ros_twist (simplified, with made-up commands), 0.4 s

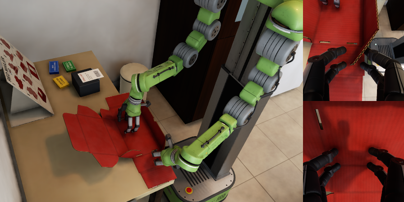R 521 -64 22, 21 0 -98, 3 100 1, 61, tips 18 -38 147, 18 39 146, -18 38 147, -18 -38 147. L 457 157 34, -3 -64 -77, -100 4 0, 32, tips 19 26 147, 18 -22 146, -18 -23 146, -18 23 147. Base. Camera 937 717 1062, -40 -59 -70, -87 47 11

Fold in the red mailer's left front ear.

right_twist: {linear: {x: 0.000, y: 0.001, z: 0.000}, angular: {x: 0.00, y: 0.00, z: 0.00}}
right_gripper: {position: 0.064}
right_thumb: {thumb_x: 0.000, thumb_y: 0.000, thumb_z: 0.000}
right_index: {index_x: 0.000, index_y: 0.000, index_z: 0.000}
right_middle: {middle_x: 0.000, middle_y: 0.000, middle_z: 0.000}
right_ring: {ring_x: 0.000, ring_y: 0.000, ring_z: 0.000}
left_twist: {linear: {x: 0.037, y: -0.132, z: 0.001}, angular: {x: -0.01, y: 0.01, z: 0.01}}
left_gripper: {position: 0.028}
left_thumb: {thumb_x: 0.000, thumb_y: -0.006, thumb_z: -0.003}
left_index: {index_x: 0.000, index_y: 0.000, index_z: 0.000}
left_middle: {middle_x: 0.000, middle_y: 0.000, middle_z: 0.000}
left_ring: {ring_x: 0.000, ring_y: 0.000, ring_z: 0.000}
cmd_vel: {linear: {x: 0.000, y: 0.000}, angular: {z: 0.000}}
